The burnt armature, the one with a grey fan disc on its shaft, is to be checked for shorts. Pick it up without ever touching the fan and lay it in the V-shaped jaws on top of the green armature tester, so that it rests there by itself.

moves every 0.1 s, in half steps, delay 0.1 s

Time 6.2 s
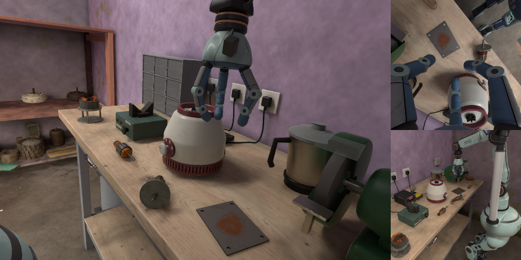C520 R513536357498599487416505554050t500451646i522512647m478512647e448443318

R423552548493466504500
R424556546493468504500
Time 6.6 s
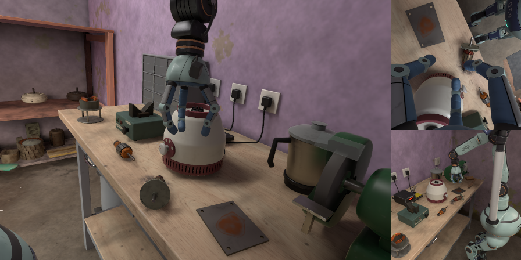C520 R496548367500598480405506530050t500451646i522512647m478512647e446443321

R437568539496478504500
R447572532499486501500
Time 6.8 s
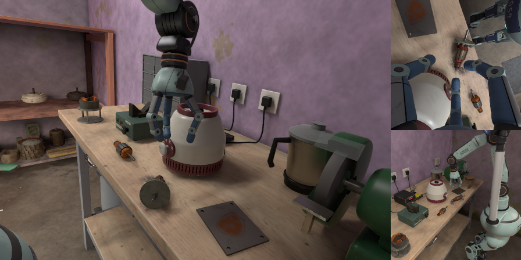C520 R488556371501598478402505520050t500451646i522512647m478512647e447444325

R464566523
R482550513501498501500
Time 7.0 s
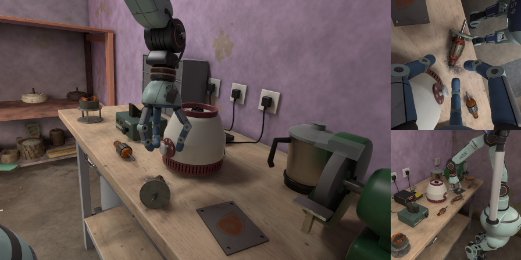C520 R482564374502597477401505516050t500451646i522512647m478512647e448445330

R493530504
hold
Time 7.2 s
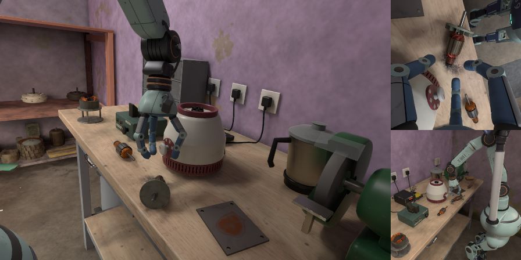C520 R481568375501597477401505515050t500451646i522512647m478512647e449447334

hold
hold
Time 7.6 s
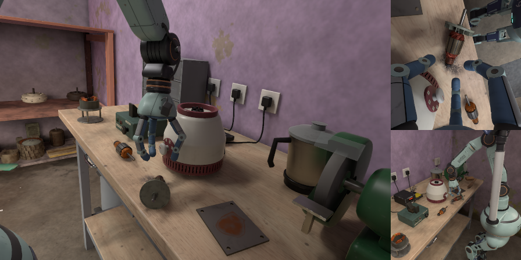C520 R481569375501597478401505515050t500451646i522512647m478512647e450447334

R500524480
R500540477500502500500
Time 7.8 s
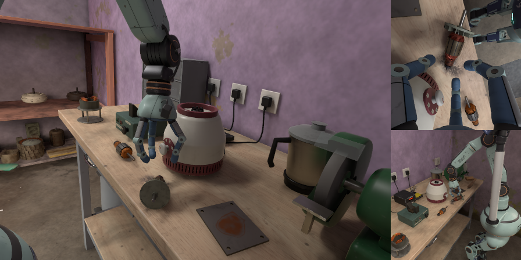C520 R481571374501597478401505515050t500451646i522512647m478512647e450448334

R500552483
R500550489
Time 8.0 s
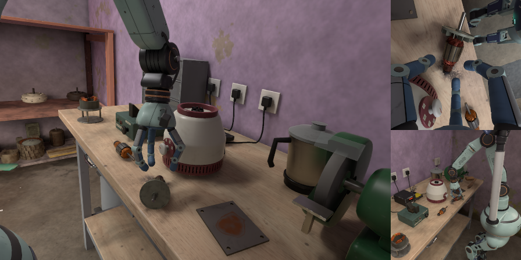C520 R481576372501597478401505516050t500451646i522512647m478512647e451448335

R503542491
R504532493
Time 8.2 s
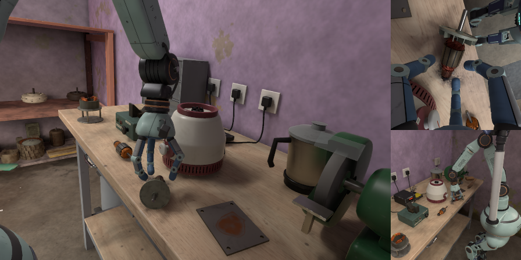C520 R481581371501597478401505516050t500451646i522512647m478512647e453450338

R504522496
R504510499
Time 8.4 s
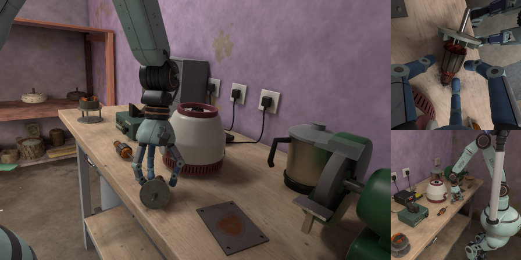C520 R481584370501597478401505516050t500451646i522512647m478512647e455452340

hold
R500500500
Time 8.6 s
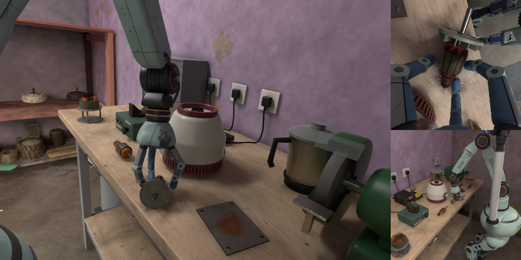C520 R482585370501597478401505516050t500451646i522513647m478513647e456452341

hold
Rt500509501
Rt500516503m501498500
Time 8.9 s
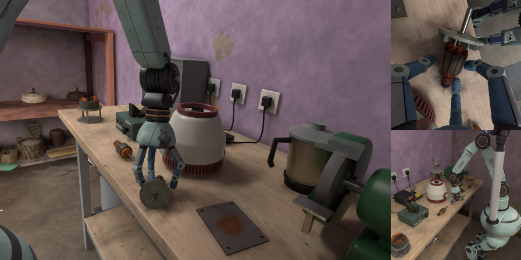C520 R482585370501597478401505516050t500451646i522512647m478513647e456452341

Rt500514504m501498499
Rt500515502
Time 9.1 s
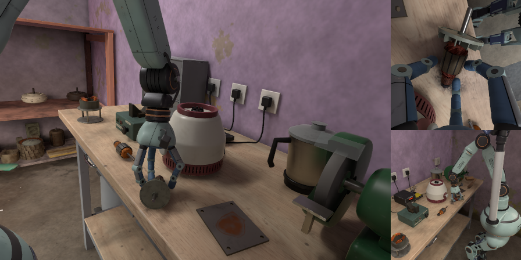C520 R482585370501597478401505516045t500458647i522512647m479513647e456452341

Rt500517501m501498499
Rt500520499m500497499
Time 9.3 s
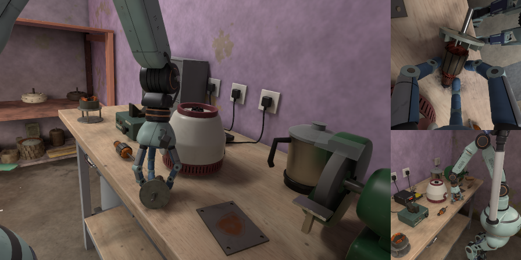C520 R482585370501597478401505516042t500463650i522513647m479513647e456452341

Rt500522497i499496499m500495499
Rt500522495i499492499m500492499
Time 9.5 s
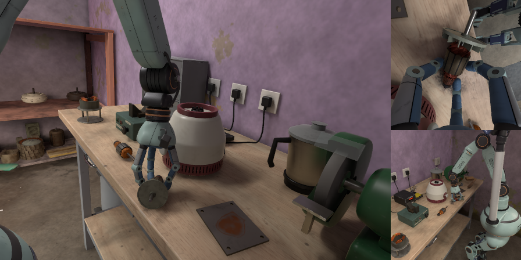C520 R482585370501597478401505516041t500468652i522516647m479515647e456452341

Ri499487497m500487498
Ri498483496m500484497
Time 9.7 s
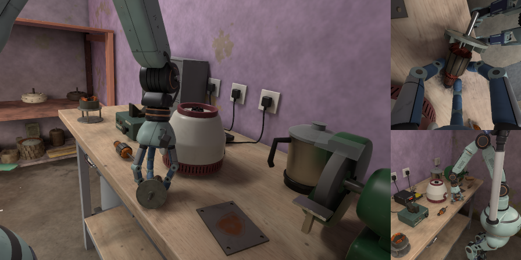C520 R482585370501597478401505516041t500470652i522517647m479517647e456452341

hold
hold
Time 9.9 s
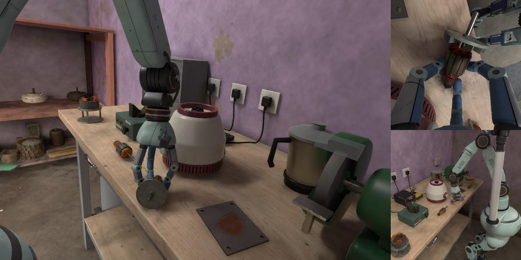C520 R482585370501597478401505516040t500469653i522516647m479516647e456452341

hold
R500494500
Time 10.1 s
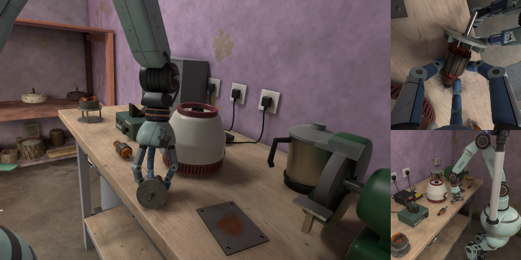C520 R482585370501597478401505516040t500469653i522515647m479515647e456452341

R500484500
R500474500
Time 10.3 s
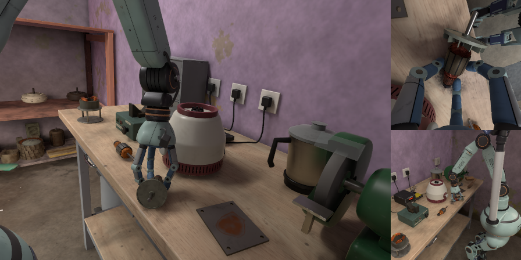C520 R482584370501597478401505516040t500468653i521515646m478514647e455452340

R500468500
R500472500
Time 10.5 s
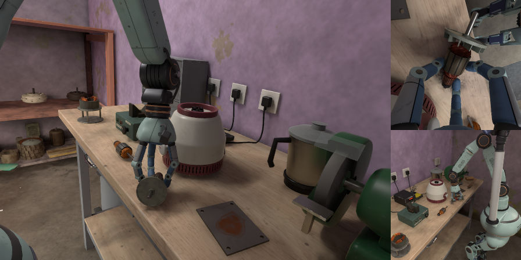C520 R482582370501597478401505516040t500468653i521515646m478514647e454451339

R500478500
hold
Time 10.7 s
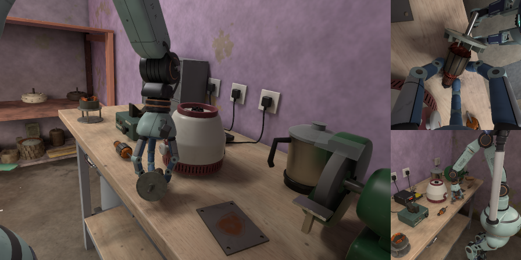C520 R482579370501598478401505516040t500468653i521515646m478514647e453449337

hold
R500498500
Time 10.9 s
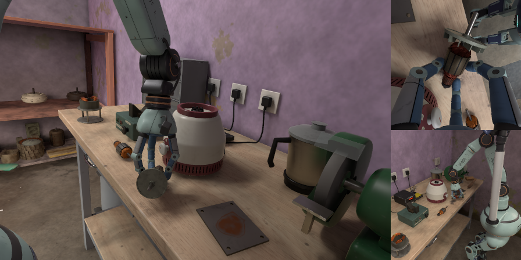C520 R482577370501598478401505516040t500468653i521515646m478514647e452449336

hold
R499496501
R490488502
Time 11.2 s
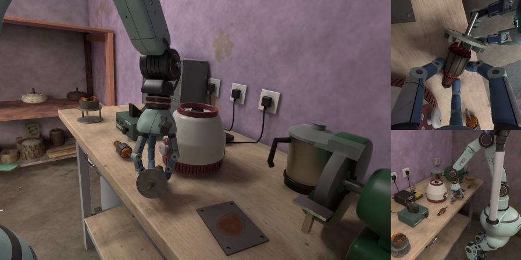C520 R482577370501598478401505516040t500468653i521515646m478514647e452449336

R480478503
R469468515500498500500
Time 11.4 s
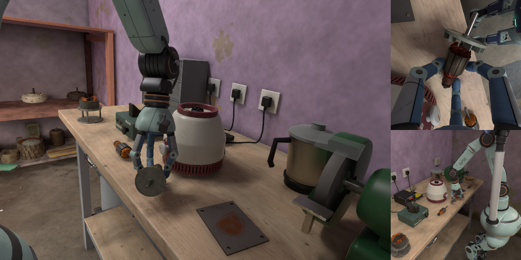C520 R480576370501598478401505516040t500468653i521515646m478513647e452448335

R458460532501494499500
R454456556503488500500
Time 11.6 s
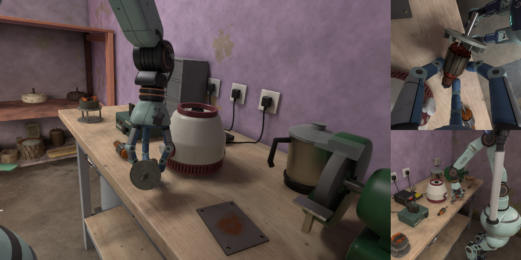C520 R476572372501598478401505515040t500468653i521515646m478513647e449447334

R454454573506484500500
R459454583507482498500
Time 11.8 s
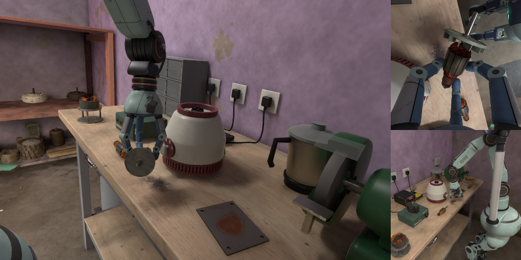C520 R471567379503598480401505510040t500468653i521515646m478513647e446446333

R462458585507480498500
R466462590507476498500
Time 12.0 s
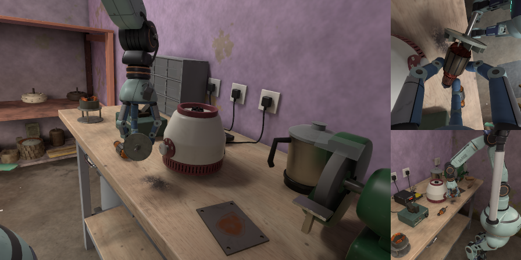C520 R467563388505598483400506503040t500468653i521515646m478513647e444446334

R469462592508476500500
R472462592508474500500
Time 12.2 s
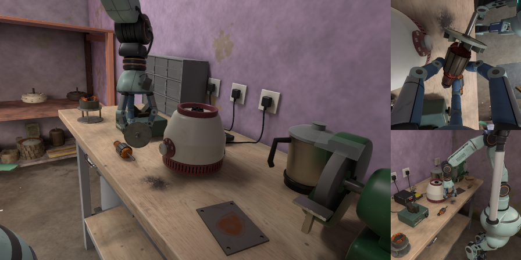C520 R463558398507599486400507494040t500468653i521515646m478513647e443446337

R475462592510474498500
R475464592510474498500
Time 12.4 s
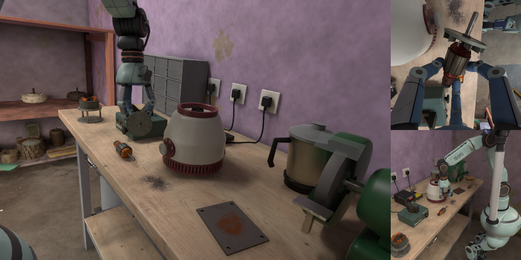C520 R460554409509599490402507484040t500468653i521515646m478513647e442448340

R475466592510476498500
R476468597510476498500
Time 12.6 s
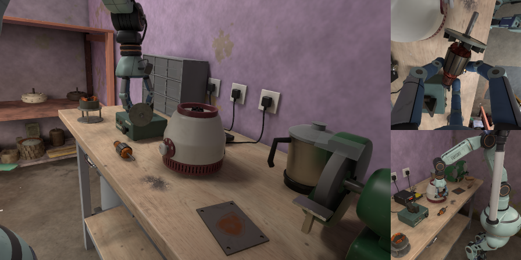C520 R457551419510599494404508475040t500468653i521515646m478513647e441449344

R477470595510476498500
R479470597507476498500
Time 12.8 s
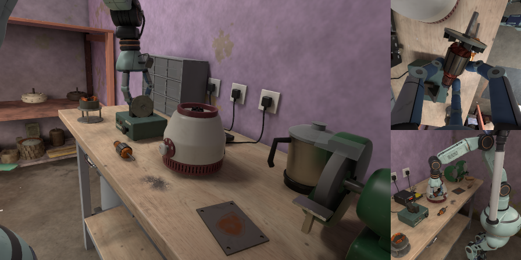C520 R455548429511599498406510467040t500468653i521515646m478513647e440452349

R479472597507478498500
R479478597507480498500
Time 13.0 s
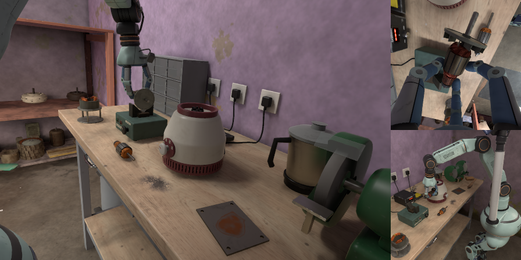C520 R452544440512599501410511458040t500468653i521515646m478513647e439455355

R480480598507484498500
R480488598507490498500
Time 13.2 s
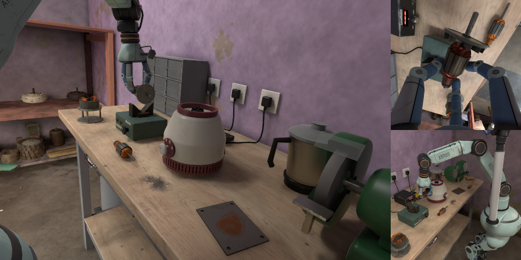C520 R450542451512599505413512452040t500468653i521515646m478513647e437459362

R480500592504494499500
R486518575
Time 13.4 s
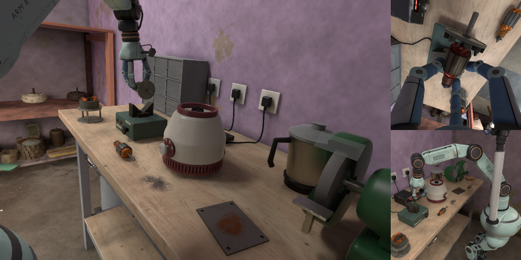C520 R447541462512599507415514450040t500468653i521515646m478513647e436466370

R491532552
R495534528
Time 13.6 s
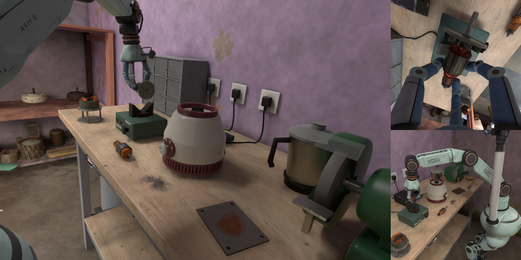C520 R446544470512599506415514449040t500468653i521515646m478513647e434475377

R497526511503500500500
R499512501
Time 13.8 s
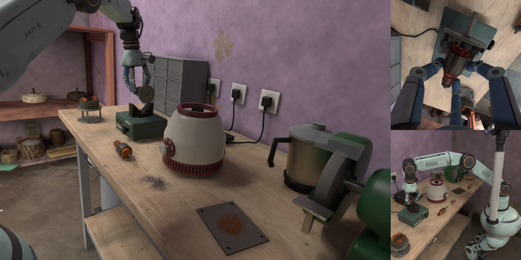C520 R445548472512599507415514449040t500468653i521515646m478513647e434479381

hold
hold
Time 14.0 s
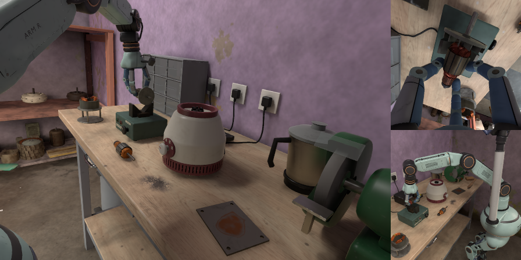C520 R445550472512599507415514449040t500468653i521515646m478513647e434479381

hold
R501514499
R503528500
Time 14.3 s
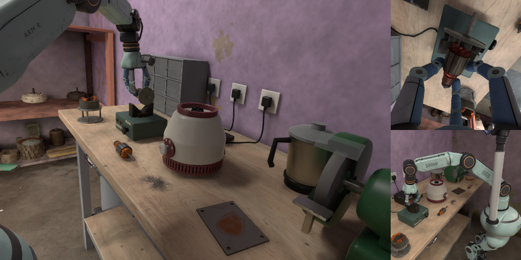C520 R445550472512599508415514449040t500468653i521515646m478513647e434479381

R503536500500498500500
R501536499
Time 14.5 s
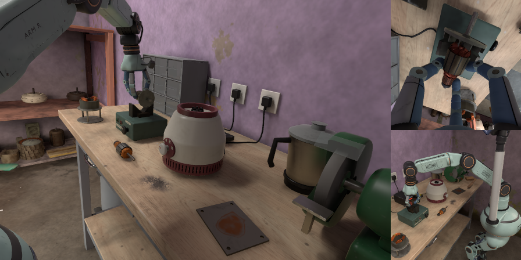C520 R446553472512599508415514449040t500468653i521515646m478513647e434480381

R501528499
R501514499
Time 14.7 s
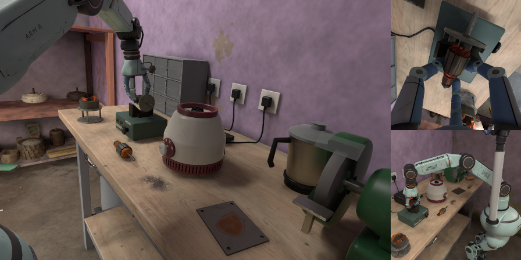C520 R446557472512599508415514448040t500468653i521515646m478513647e435480381

R500506500
Ri500496500m501498500
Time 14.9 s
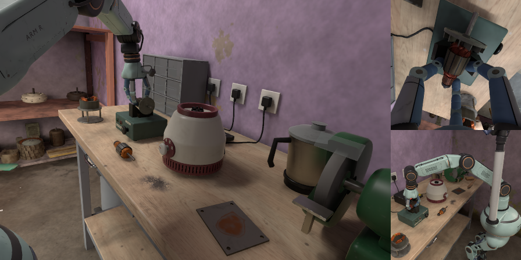C520 R446559472512599508415514448040t500468653i521515646m478513647e435481382

Ri501494500m502498500
Ri501491500m502496500
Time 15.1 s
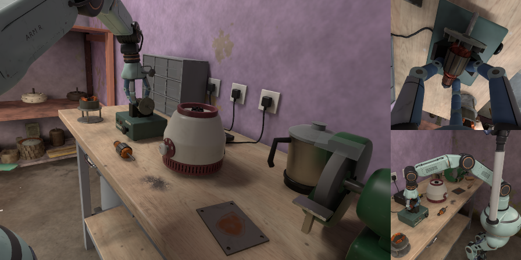C520 R446559472512599508415514449040t500468653i521516647m478514647e435481382

R500502497t500510493i499495499m501495499
Rt500491493i510501499m490501499
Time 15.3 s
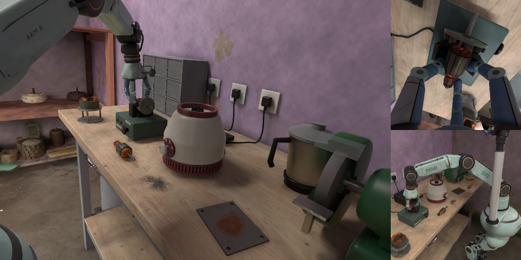C520 R446559472512599508416514448041t500470653i522517647m479517647e435481382

R499500499t500483491i523507498m477508498
R497496500t500481491i527509498m474509498
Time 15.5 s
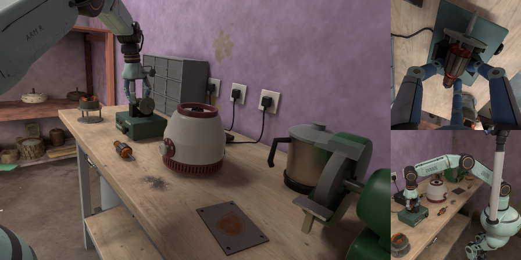C520 R446559472512599508416514448042t500467650i521516647m478516647e435481382

R497492500t500488497i524510498m484507499
R496486501t500497502i517511499m496502500
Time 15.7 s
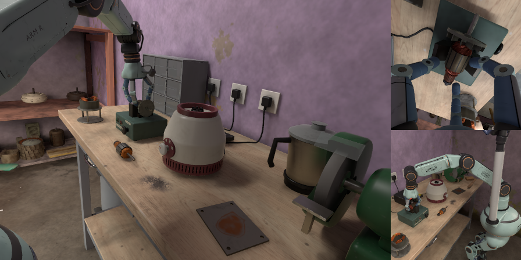C520 R446559472512599508416514448070t500455644i536517645m462522646e435481382

R496478504i505506500m503500501
R494466506t500502503i495500502
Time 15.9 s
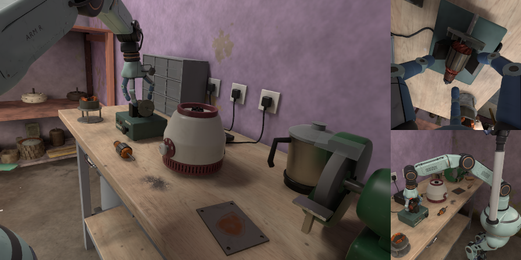C520 R446557472512599508416514448087t500451644i548525645m456524646e434481382

R493456507i491497502
R490444510
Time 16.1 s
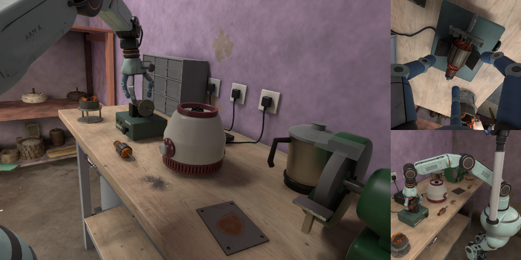C520 R445554473512599508415514448085t500452646i549527645m458524646e434481382

R489438511
R490438513i498499500
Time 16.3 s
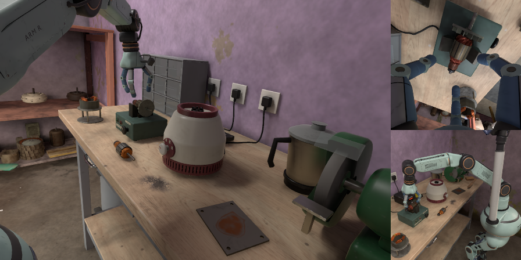C520 R444548474512599508415514448080t500453647i543525646m459524647e433481382

R493448510
R494460509
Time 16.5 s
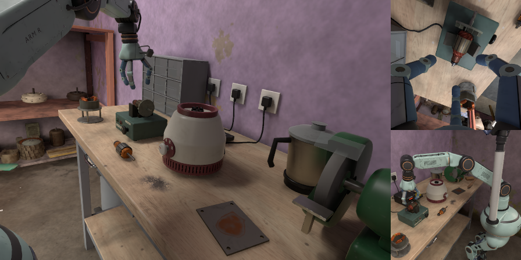C520 R443541475512599508415514448079t500453647i542524647m459524647e432483384

R494472506i499500500
R497488503
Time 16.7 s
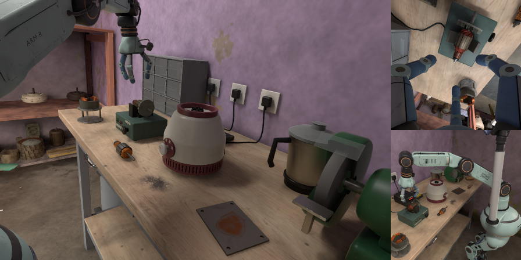C520 R442536476512599508416514448079t500453647i542524646m459524647e431486385

hold
hold
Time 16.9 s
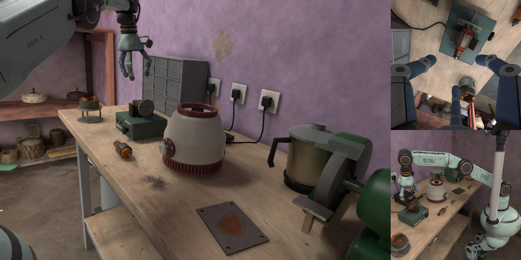C520 R442534477512599508416514448079t500453647i541524646m459524647e431487386

hold
hold
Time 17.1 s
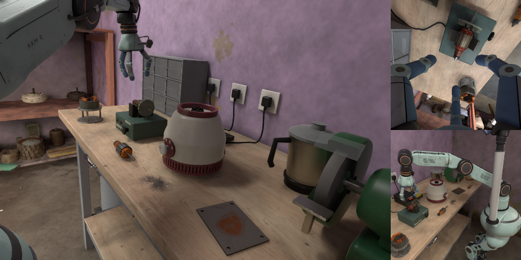C520 R442534477512599508416514448079t500453647i541524646m459524647e431487386

hold
hold
